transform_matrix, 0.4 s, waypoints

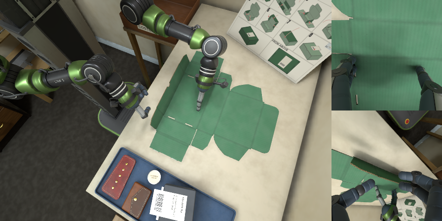R 382 -78 100, 25 38 -89, -73 68 8, 45, tips 0 -32 130, 12 31 131, -12 31 131. L 568 99 16, 11 1 -99, 2 -100 -1, 126, tips 0 74 145, 12 -75 147, -12 -74 146. Base. Camera 628 -262 706, -25 28 -93, 87 48 -9
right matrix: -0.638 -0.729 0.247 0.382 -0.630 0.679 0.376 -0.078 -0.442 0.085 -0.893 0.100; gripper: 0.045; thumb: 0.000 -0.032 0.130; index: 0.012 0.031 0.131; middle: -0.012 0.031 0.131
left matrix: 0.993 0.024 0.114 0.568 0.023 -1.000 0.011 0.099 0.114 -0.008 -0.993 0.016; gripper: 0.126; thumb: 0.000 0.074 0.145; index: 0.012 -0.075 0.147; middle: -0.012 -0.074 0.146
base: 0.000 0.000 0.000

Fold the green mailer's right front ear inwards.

right matrix: -0.914 -0.294 0.281 0.379 -0.094 0.825 0.557 -0.098 -0.396 0.482 -0.782 0.058; gripper: 0.046; thumb: 0.000 -0.031 0.129; index: 0.012 0.030 0.131
left matrix: 0.994 0.013 0.104 0.563 0.013 -1.000 0.000 0.098 0.104 0.001 -0.995 0.003; gripper: 0.117; thumb: 0.000 0.068 0.148; index: 0.012 -0.074 0.147; middle: -0.012 -0.048 0.153
